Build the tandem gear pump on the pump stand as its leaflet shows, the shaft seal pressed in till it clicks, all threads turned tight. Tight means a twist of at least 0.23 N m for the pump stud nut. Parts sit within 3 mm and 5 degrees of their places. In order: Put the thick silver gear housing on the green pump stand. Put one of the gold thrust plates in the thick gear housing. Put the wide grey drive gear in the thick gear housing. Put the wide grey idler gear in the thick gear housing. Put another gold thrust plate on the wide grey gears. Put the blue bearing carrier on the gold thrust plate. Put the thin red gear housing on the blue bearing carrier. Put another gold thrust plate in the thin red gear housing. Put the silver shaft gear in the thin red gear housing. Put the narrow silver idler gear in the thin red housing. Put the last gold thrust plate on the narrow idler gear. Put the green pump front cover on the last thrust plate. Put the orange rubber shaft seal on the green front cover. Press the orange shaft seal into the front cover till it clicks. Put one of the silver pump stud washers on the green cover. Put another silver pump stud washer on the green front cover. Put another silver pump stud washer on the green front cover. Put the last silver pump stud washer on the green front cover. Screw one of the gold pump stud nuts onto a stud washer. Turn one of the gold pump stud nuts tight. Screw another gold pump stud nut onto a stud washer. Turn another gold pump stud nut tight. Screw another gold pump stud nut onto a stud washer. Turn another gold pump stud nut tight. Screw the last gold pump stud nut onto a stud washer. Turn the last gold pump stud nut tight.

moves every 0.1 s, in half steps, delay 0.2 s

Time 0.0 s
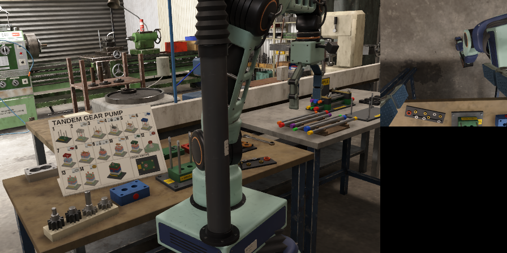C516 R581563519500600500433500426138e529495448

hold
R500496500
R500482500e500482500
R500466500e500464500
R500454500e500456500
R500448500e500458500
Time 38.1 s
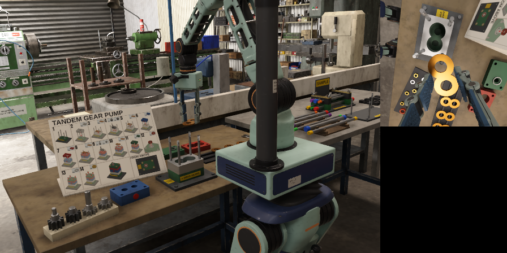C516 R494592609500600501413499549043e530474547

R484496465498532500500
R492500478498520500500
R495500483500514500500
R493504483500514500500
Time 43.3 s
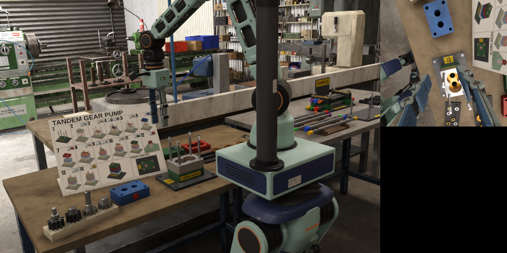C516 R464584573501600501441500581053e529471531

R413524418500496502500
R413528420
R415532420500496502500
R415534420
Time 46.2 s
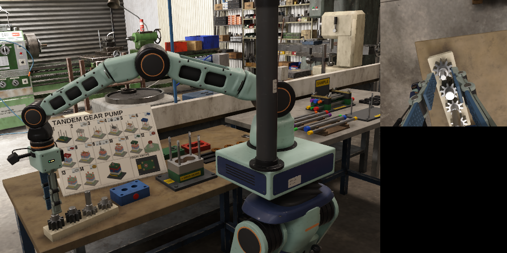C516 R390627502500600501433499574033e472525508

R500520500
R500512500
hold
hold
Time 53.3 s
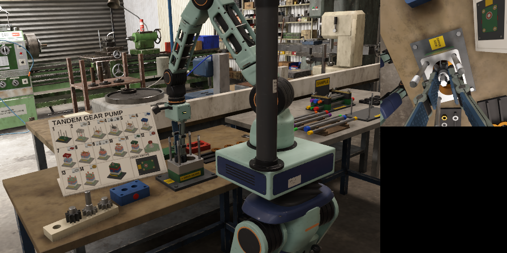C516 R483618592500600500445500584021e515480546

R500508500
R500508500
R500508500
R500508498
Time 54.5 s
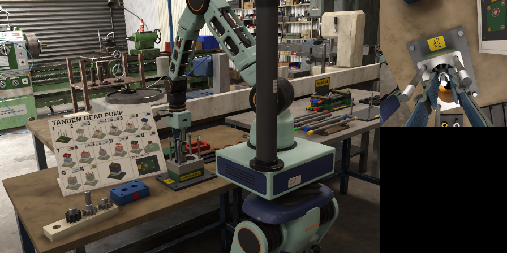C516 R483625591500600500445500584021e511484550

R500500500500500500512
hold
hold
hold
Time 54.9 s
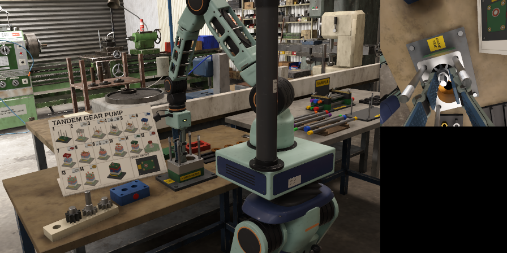C516 R483625592500600500445500584029e511484550

R500494500
R500480500
R500456500
R500428500
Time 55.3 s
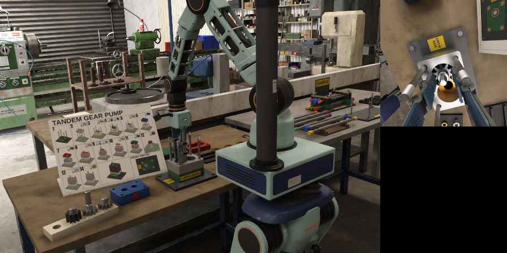C516 R483624592500600500445500584033e512483549

R500404500
R500390500
R491392492
R478408478498502498500
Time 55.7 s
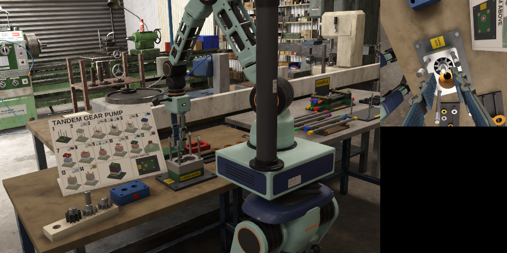C516 R483607592500600500445499584033e519477543

R469430470
R469462468
R472486473500502500500
R477494480
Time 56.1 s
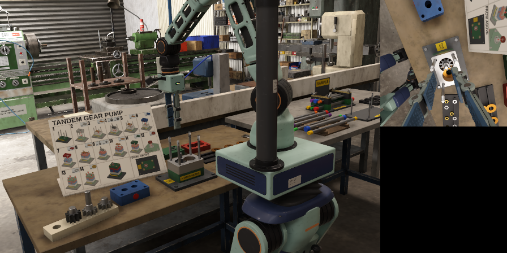C516 R478589587500600500446500584033e529471534

R472494475
R456492460498502500500
R437494440498504500500
R424500426500504500500
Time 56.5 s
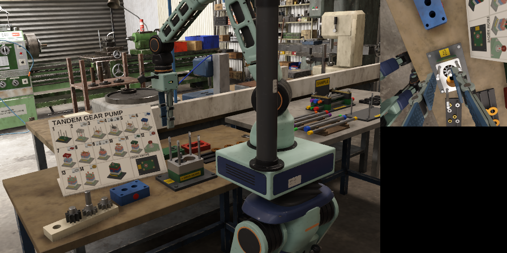C516 R472588581500600500447500585033e528471532

R415506416500504500500
R413514416500504500500
R413524418500504502500
R413532420500504502500
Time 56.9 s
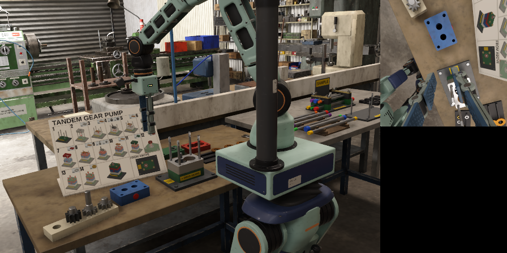C516 R455588565501600500450500587033e522473529

R417538420500504502500
R417542420500504502500
R419542421500506502500
R417544420
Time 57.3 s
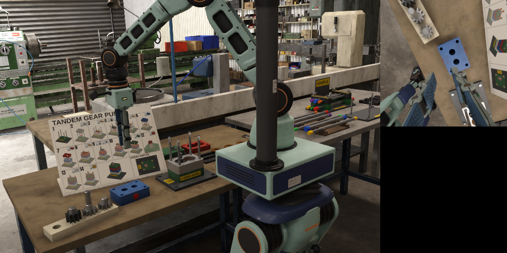C516 R437595547501600500453500588033e509479525

R416544422500504502500
R418544423500504502500
R419544421500504502500
R422544425500504502500
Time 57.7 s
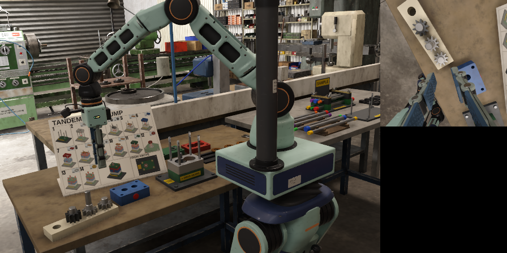C516 R418605530501600500456500590033e495490519

R432552435499504504500
R447566452
R468562472500502502500
R486546487
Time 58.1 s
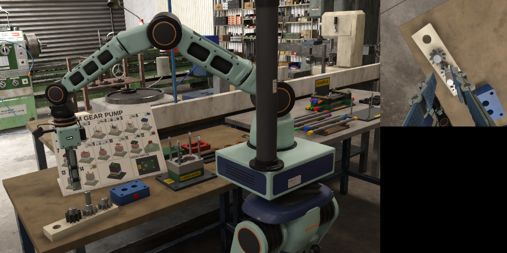C516 R403616515501600500458500591033e482505511

R496526499
hold
R500502502
hold
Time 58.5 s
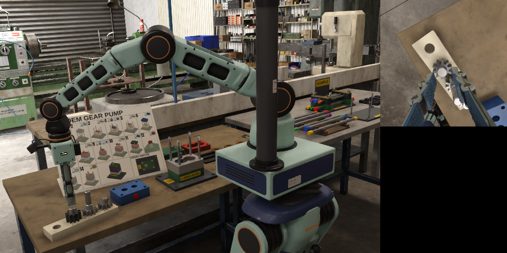C516 R400624512501600500459500591033e477513509

hold
R500508498
R503516494
R503524494
R500526498
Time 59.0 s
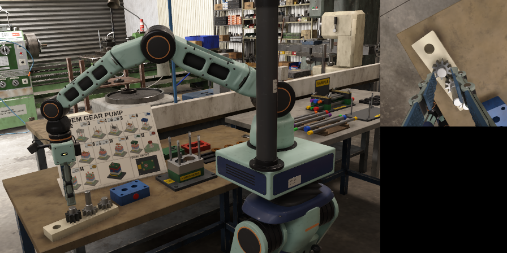C516 R400625512500600500459500591033e477514509

R500524500
R500518500
R500510500
R500504500
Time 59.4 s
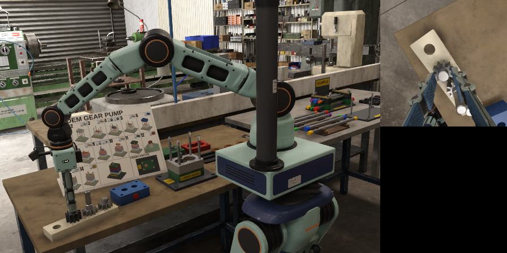C516 R400630511500600500459500591033e476516509

hold
hold
R500500500500498500478
hold
hold
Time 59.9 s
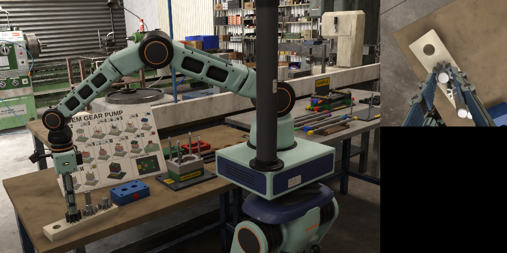C516 R400632511500600500459500591033e475517509

hold
hold
hold
hold
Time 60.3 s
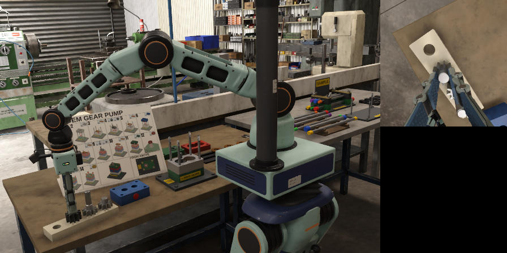C516 R400632511500600500458500591021e475517509

hold
R500494500
R500482500500502500500
R498464502
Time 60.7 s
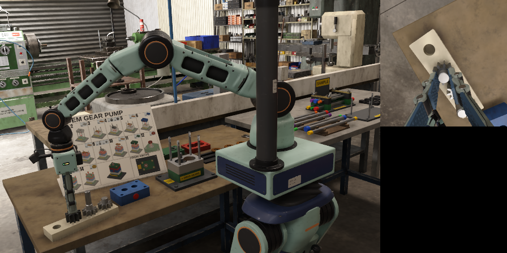C516 R400632511500600500458500591021e475517509

R498450500
R500428500
R502404500
R514390513
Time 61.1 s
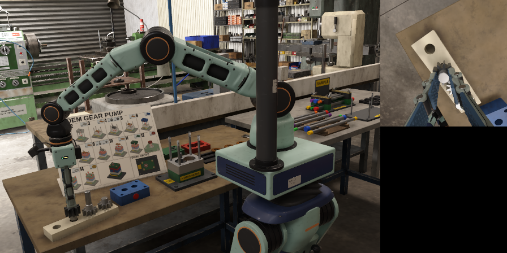C516 R400625511500600500459500591021e477513509

R533396532500498500500
R556412552500496500500
R573434570
R582450577500496498500
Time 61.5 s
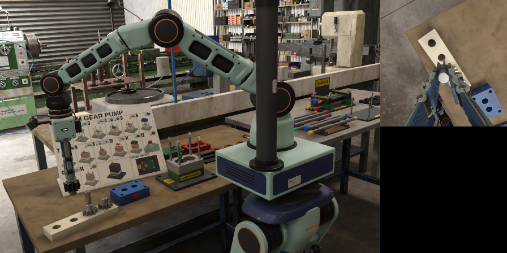C516 R403604514500600500458500591021e485501510

R585456580500494498500
R585456580500494498500
R587456582500496498500
R587456582500496498500
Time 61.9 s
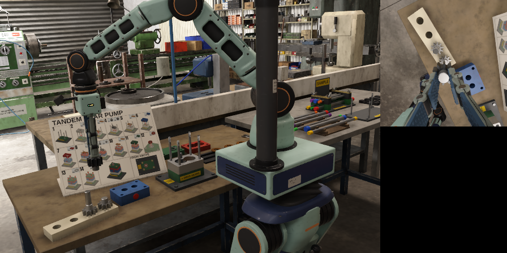C516 R420592530499600500455500589021e499486517

R583458580500496498500
R585458580500496498500
R585458580500496498500
R587460582500494498500
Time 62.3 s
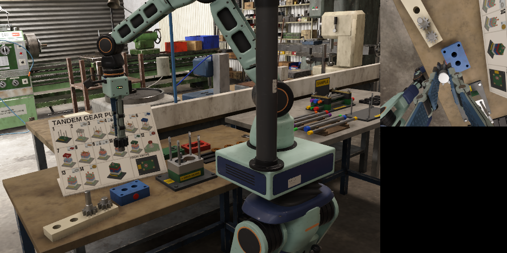C516 R439583548499600500452499588021e515476523

R585466582500494498500
R587472582500496498500
R589476585500496498500
R587480582500496500500
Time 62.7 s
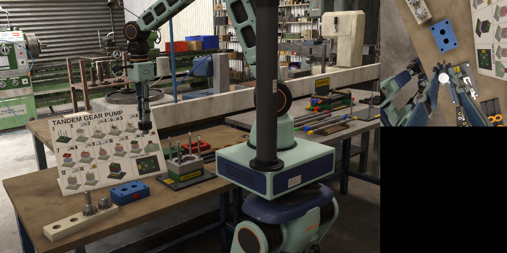C516 R457575565499600500449500586021e529470526

R582486577500496500500
R568492563500496498500
R547496545
R528498527502498498500
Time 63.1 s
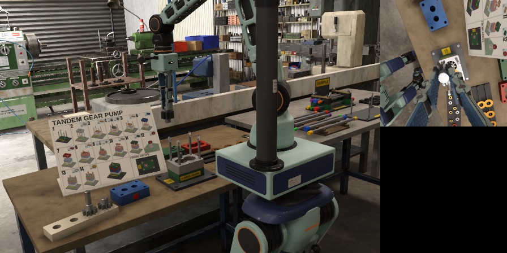C516 R476571583499600500446500584021e538468529

R521500520
R526508523
R538524535500498500500
R537550535
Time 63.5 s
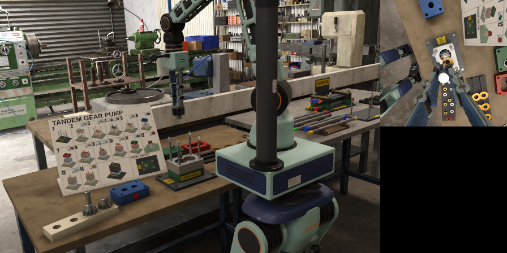C516 R484571590500600500445500583021e539468530

R524580525
R508600510
R500612502
R500610500
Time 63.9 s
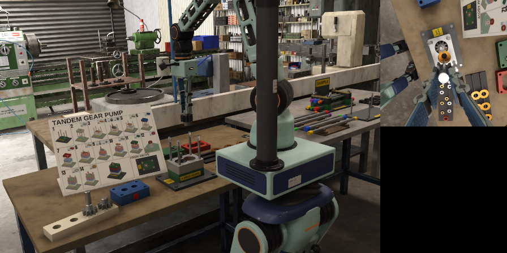C516 R491582597499600500444500583021e535469534

R500600498
R498574498
R500552498
R500534500
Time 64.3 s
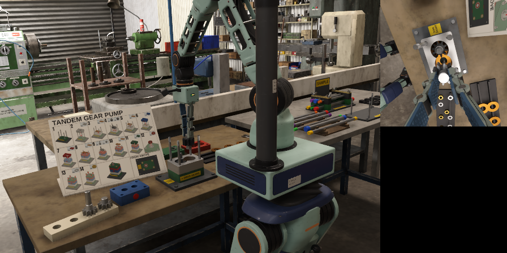C516 R491606597500600500444500583021e523475542

R500526500
R500516500
R500506498
hold
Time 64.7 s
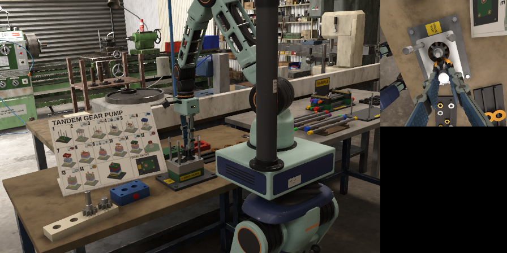C516 R491615597500600500444499583021e518479546

hold
hold
R500498500500498500500
R500500500500494500500
R498502502500494500500
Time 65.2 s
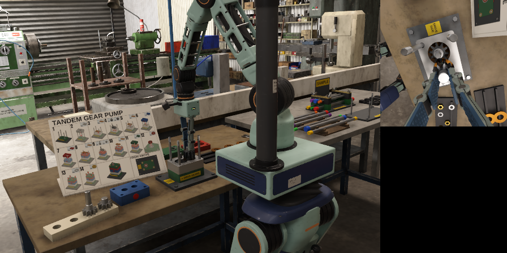C516 R491616597500600500444500583021e518479547

R500504502
R500508500
R500508498
R500508500
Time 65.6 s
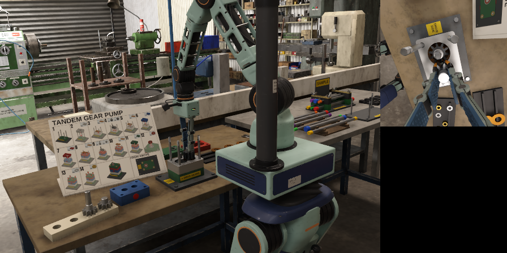C516 R491617597500600500442500581021e518479548

R500508500
R500508500
R500508500
R500510500
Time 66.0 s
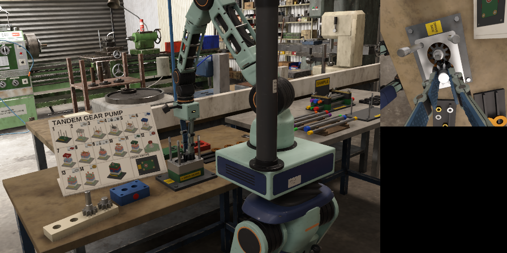C516 R491619597500600500442500581021e517480549

R500508500
R500508500
R500508500
R500510500
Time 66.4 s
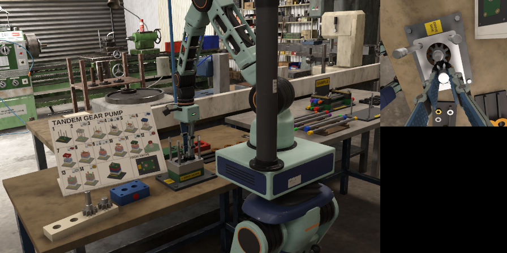C516 R491622597500600500442500581021e515482550

R498510500
R498508500
R500506502
R500506502
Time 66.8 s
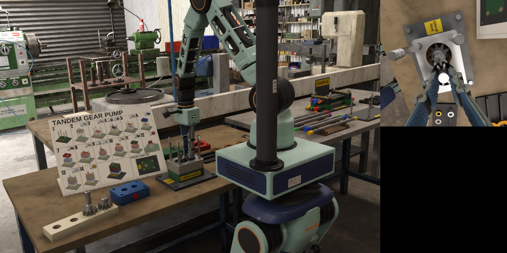C516 R491624597500600500442500581021e514483551

hold
hold
R498502500500500500512
hold
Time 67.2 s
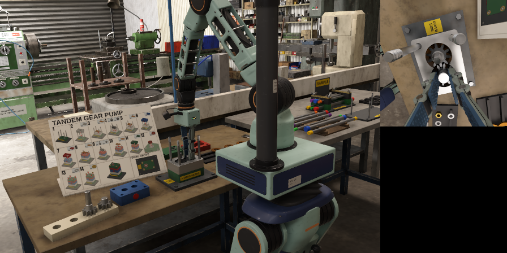C516 R491625597500600500442500581021e514483552

R500502500
hold
R502498498
R502486500
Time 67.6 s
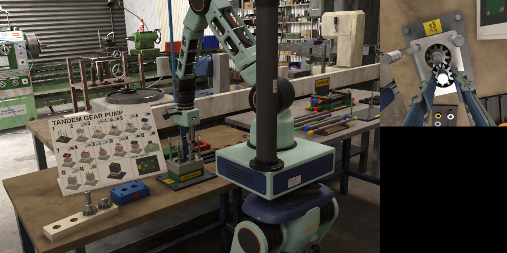C516 R491625597500600500442500581033e513484552

R500468500
R500440500
R500414500
R500396500
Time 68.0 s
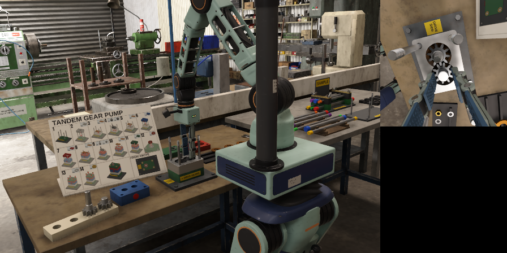C516 R491622597500600500442500581033e515482550

R502392500500498500500
R508406512500492500500
R513426521498486498500
R514456525498482498500
